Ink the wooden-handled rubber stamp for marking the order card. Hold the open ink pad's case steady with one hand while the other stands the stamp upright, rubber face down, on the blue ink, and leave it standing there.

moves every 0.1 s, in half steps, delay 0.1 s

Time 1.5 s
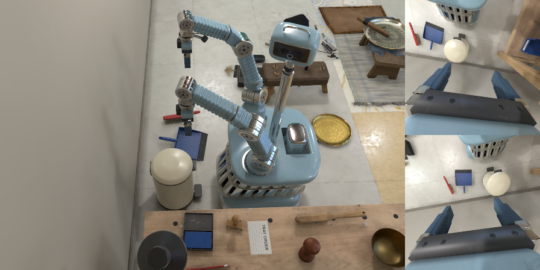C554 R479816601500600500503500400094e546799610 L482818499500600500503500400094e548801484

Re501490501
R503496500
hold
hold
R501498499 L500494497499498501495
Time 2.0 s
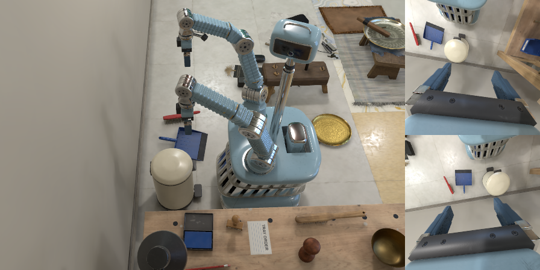C554 R479815600500600500503500400094e547797611 L482818499500600500503500400094e549799484

R500498480501494507500 L498492482496492504500
R498500459502486516500 L497490460492484509493
R497502438503478523500 L497488441487476513500
R494504429503474525500 L495486431485470516495
R494504421505474527500 L496486424483468517500
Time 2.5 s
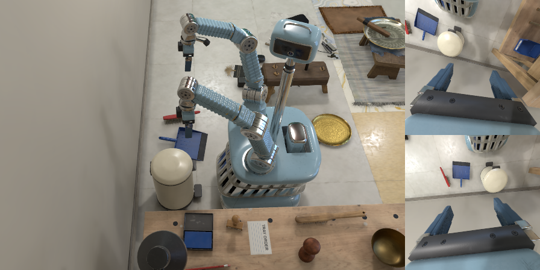C554 R478816589487599501516504401094e552796611 L480816489493599492519493402080e552799482

R495504419503474528500 L499486424482468519495
R496504418503472528500 L505488424482468519500
R498504419503472528500 L508490424482468519495
R499504418503472528500 L511492424482468516500
R501502419503472528500 L513494423482466516495
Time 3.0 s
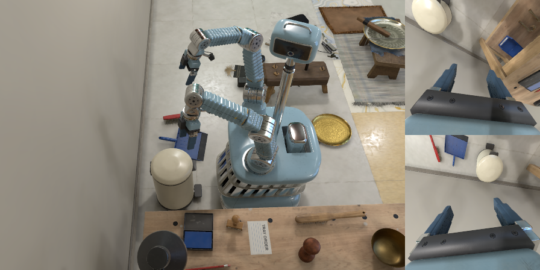C554 R476818571465594500535513407094e556795612 L481814471483595475545485412070e558799478

R502502421503472528500 L519494426483466517500
R502502418503472528500 L522496426482468519496
R505502418503472528500 L525496426482468519500
R505502418503474525500 L525498429482468516495
R506502419503472525500 L529500430482468516500
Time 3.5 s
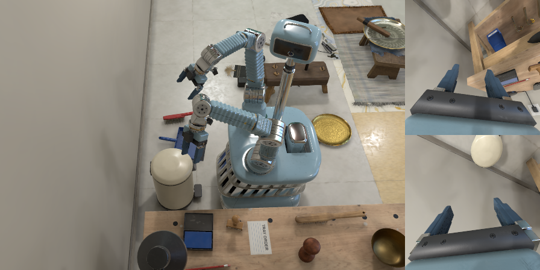C554 R476819549444583492552527419094e559795611 L485814451480587456570482431056e567799473

R506502419503472528500 L533502432483468517495
R510502418503472528500 L537502433482468519500
R510502418503472528500 L539504435482466519495
R510502418503472528500e514498477 L540506436482466516500
R513500421503472528500 L543506439482468516495
